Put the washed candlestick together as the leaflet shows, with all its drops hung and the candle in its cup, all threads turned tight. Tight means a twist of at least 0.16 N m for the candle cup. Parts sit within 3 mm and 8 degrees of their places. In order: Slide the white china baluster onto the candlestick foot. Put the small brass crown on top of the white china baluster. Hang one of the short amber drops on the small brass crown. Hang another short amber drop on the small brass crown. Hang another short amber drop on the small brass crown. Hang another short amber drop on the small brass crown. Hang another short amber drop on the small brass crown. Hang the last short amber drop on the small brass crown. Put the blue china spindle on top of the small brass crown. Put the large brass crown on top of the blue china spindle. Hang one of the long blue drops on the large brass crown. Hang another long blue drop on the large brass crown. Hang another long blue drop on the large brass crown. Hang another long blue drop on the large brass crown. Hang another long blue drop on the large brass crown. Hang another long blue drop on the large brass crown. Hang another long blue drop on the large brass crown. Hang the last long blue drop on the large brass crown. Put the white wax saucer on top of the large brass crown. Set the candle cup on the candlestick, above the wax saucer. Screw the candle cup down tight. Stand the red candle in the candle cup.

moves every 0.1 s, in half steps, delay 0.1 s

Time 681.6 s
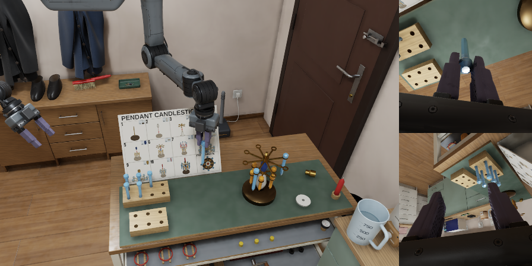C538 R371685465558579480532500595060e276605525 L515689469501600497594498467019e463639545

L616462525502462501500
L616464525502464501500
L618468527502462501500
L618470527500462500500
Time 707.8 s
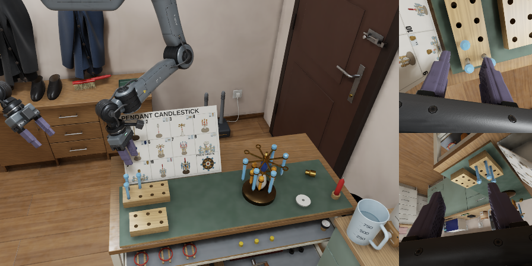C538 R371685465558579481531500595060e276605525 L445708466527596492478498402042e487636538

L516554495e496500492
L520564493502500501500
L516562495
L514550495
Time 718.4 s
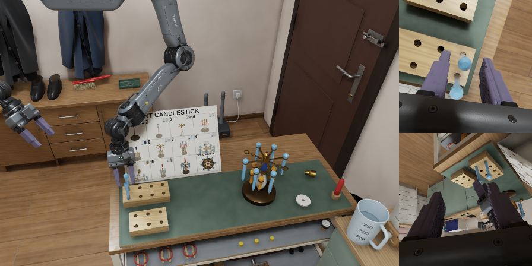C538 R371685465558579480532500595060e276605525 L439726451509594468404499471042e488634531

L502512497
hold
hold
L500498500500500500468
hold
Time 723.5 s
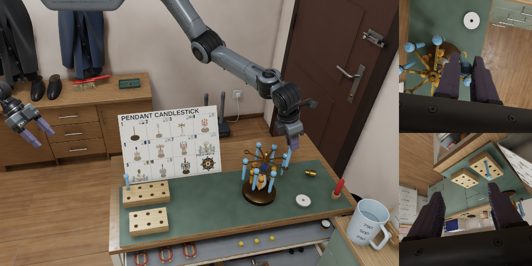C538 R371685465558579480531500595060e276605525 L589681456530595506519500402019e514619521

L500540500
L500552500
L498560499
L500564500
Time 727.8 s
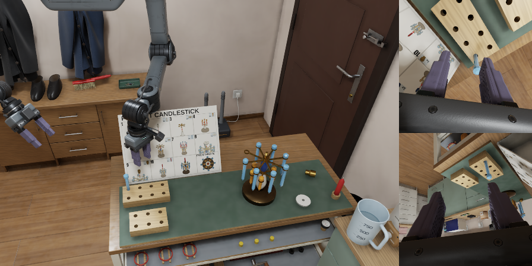C538 R371685465558579481531500595060e276605525 L452706463501600498442499418042e469639551

L422508504e490500493
L453504502e495500494
L483500500500502500500e500500497
hold
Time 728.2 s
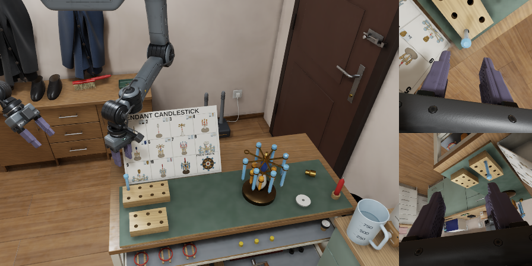C538 R371685465558579480531500595060e276605525 L437708464500600498441498420042e468639549

L502500501500500500500
hold
L500510500
L500528497
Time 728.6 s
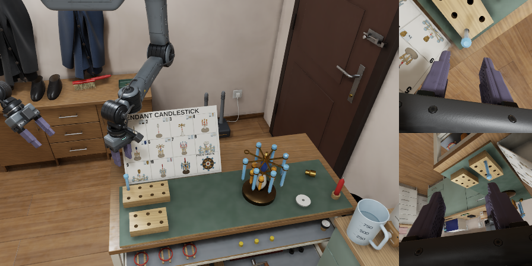C538 R371685465558579481531500595060e276605525 L437708464500600498440498420042e468639549

L500548497
L501564496
L502566497499500502500
L501558498
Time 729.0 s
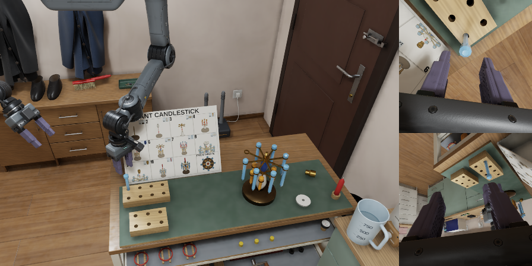C538 R371685465558579480532500595060e276605525 L437720463500600498440498420042e469639545

L498544499
L498532499
L501518498
L502508501
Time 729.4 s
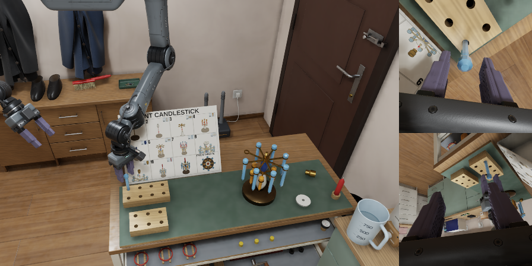C538 R371685465558579480532500595060e276605525 L437729463499600497440497420042e469639541

hold
hold
L500500500500500500468
hold
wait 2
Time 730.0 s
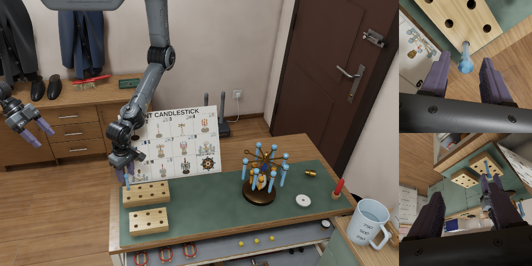C538 R371685465558579481531500595060e276605525 L437729463499600497440497420042e469639541

hold
hold
hold
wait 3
L499480502
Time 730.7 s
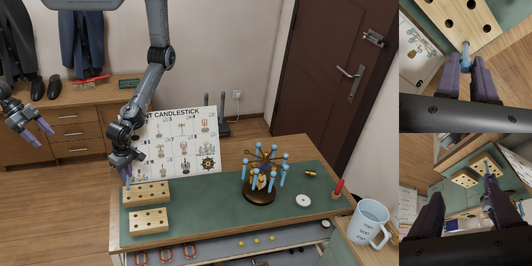C538 R371685465558579480531500595060e276605525 L437729463499600497440497420019e469639541

L500460500
L506452499498498499500
L518452496497496498500
L550466487492494497500
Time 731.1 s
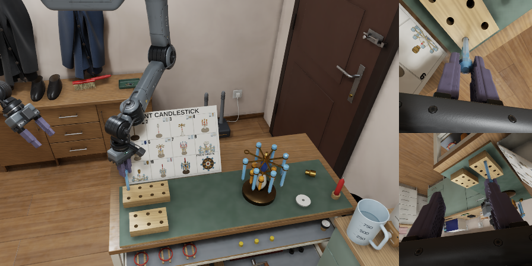C538 R371685465558579481531500595060e276605525 L437722463499600497441497419019e470639544

L585482477484490495500e535498524
L616490473481486496500
L628488474481484496500
L633486477481484498500
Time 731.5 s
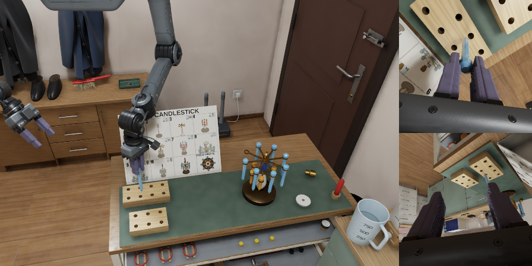C538 R371685465558579481531500595060e276605525 L454717459503599487447490416019e477638550

L633484483483482502500
L630480493488482503500e496498522
L628474499492484504500
L627468508497482508500
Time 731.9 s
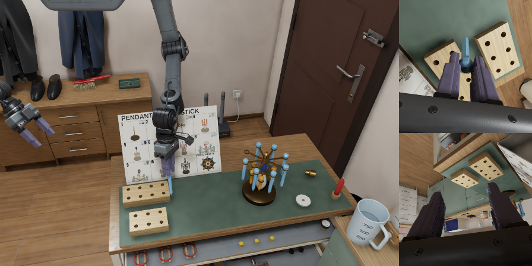C538 R371685465558579481531500595060e276605525 L484713455505597476458480411019e480637555

L628460514501480508500
L622454525506480509500e470508450
L617448531508478509500e470506430
L612442537514474508500e481500413
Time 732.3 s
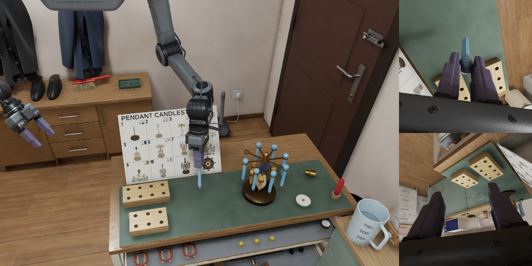C538 R371685465558579480532500595060e276605525 L511704458502597476473477407019e475638549

L611438542517472508500e495492401
L608434546518470506500e506486402
L601432552519466504500
L590434550520466503500
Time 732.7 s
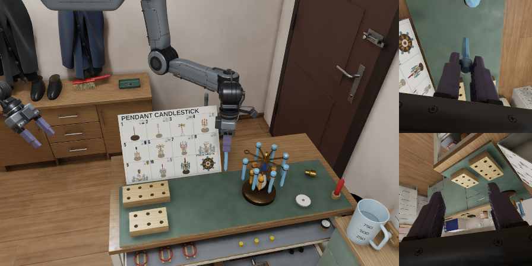C538 R371685465558579480532500595060e276605525 L536691467500599486494486401019e473637529

L578440546520468503500
L556460532514476501500
L534480521508484499500
L514494511506492499500
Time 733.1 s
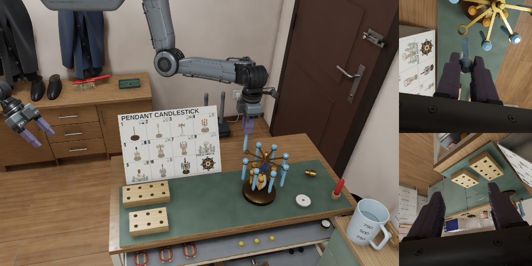C538 R371685465558579480532500595060e276605525 L552679477500600498517498401019e480633520

hold
hold
hold
L503510500499500502500
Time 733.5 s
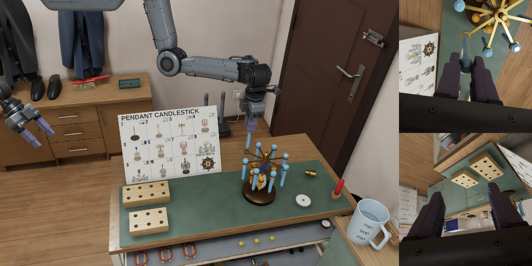C538 R371685465558579480531500595060e276605525 L554678478500600500520500402019e482633520

L503520500498500503500
L502524501
L500528500
L498540499
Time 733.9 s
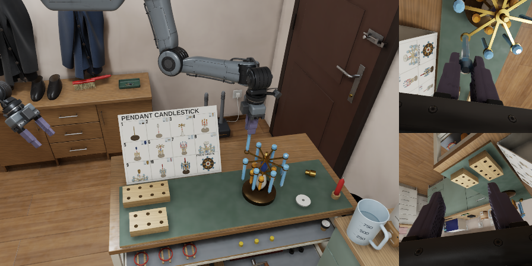C538 R371685465558579481531500595060e276605525 L555682478498600499520500402019e483633522

L498552499
L501560498
L501564498
L500564500
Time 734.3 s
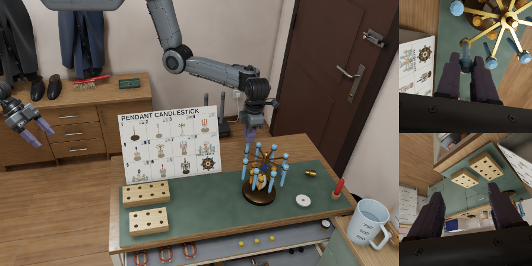C538 R371685465558579481531500595060e276605525 L554693478498600500520500402019e488634529

L499556502
L500540500
L500524500
L500510500
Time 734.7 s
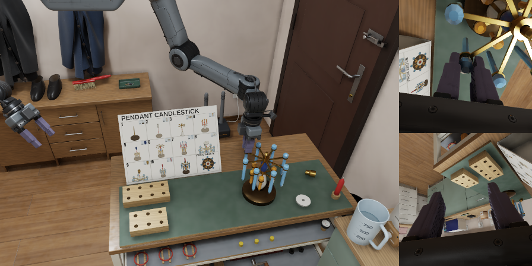C538 R371685465558579481531500595060e276605525 L554705478498600500520500402019e493633535

L500502500
hold
hold
L500500500500500500515
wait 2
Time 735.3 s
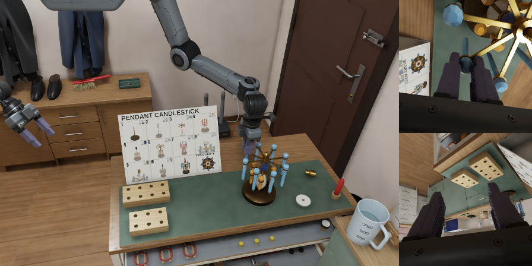C538 R371685465558579481531500595060e276605525 L554707478498600499520500402019e493633535

hold
hold
hold
L500496500
L500478500
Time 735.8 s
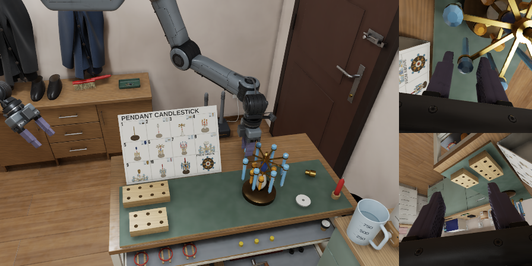C538 R371685465558579481531500595060e276605525 L554707478498600499520500402034e493633535

L500460497500500500526
L496448495502496497500
L489442492506488492500
L461446475506476482500
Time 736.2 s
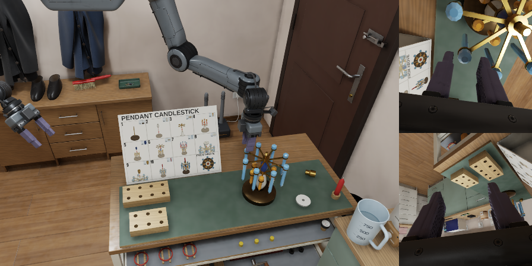C538 R371685465558579480531500595060e276605525 L554699478500600500522500402034e490634533

L430458460504466475500
L400480457497466478500
L386498459492468484500
L377512467490472490500
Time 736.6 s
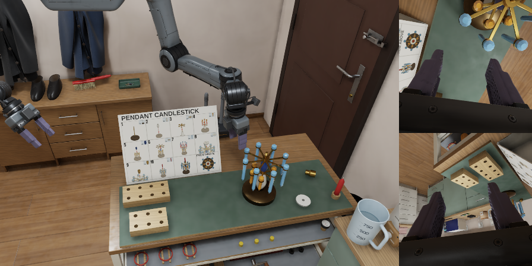C538 R371685465558579481531500595060e276605525 L540689470515599503542496409060e482637539

L373516476488476496500
L370516487486480502500
L369514494485480506500
L369510501487480508500
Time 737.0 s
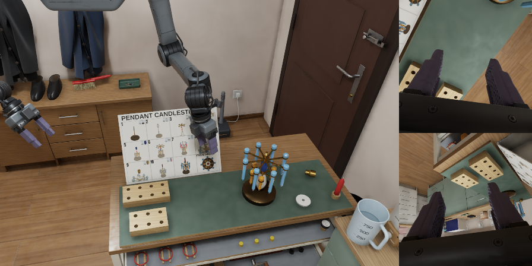C538 R371685465558579481531500595060e276605525 L513692465519598497558486420060e478638552

L368506508487480510500
L371500515489480514500
L370496522490480517500
L371490528490480520500
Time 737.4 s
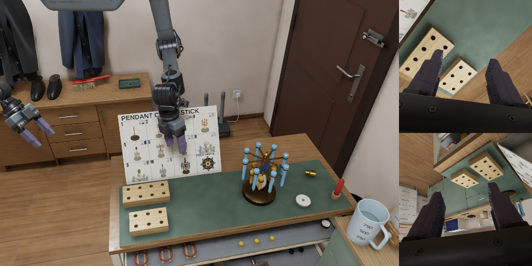C538 R371685465558579481531500595060e276605525 L484693467513599491571484432060e474637561

L373486535492480521500
L378480535494480521500
L389478537497480520500
L416480532498484519500
